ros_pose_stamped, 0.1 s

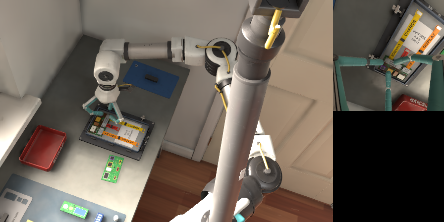R 628 -82 799, 1 0 -100, -54 84 0, 29, tips 0 -21 168, 18 11 168, -19 11 167. Camera -29 344 2037, 37 -42 -83, -62 -77 11
pose: {position: {x: 0.6276, y: -0.0816, z: 0.7995}, orientation: {x: -0.283, y: 0.959, z: 0.001, w: 0.004}}
gripper: {position: 0.0294}
thumb: {thumb_x: 0.0000, thumb_y: -0.0206, thumb_z: 0.1676}
index: {index_x: 0.0180, index_y: 0.0109, index_z: 0.1678}
middle: {middle_x: -0.0189, middle_y: 0.0105, middle_z: 0.1673}

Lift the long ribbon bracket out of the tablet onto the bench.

pose: {position: {x: 0.6278, y: -0.0819, z: 0.7916}, orientation: {x: -0.283, y: 0.959, z: 0.000, w: 0.004}}
gripper: {position: 0.0225}
thumb: {thumb_x: 0.0000, thumb_y: -0.0172, thumb_z: 0.1666}
index: {index_x: 0.0141, index_y: 0.0084, index_z: 0.1667}
middle: {middle_x: -0.0150, middle_y: 0.0086, middle_z: 0.1663}
